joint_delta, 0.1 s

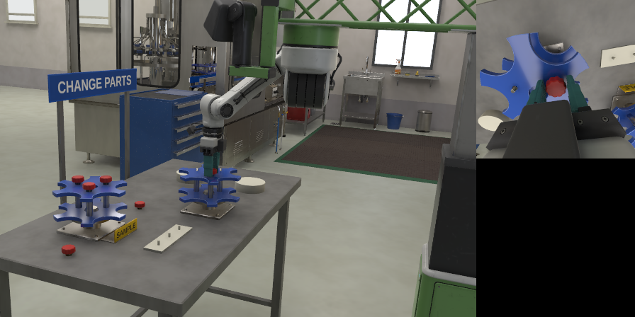R joints 79 107 -123 129 82 -54 -132, 681 -221 158, 0 0 -100, 0 100 0, 41. Torso joints 542. Base. Camera 60 1253 604, 33 -91 -24, -94 -35 5

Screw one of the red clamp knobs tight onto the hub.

R500500500500500500500461 B500500500
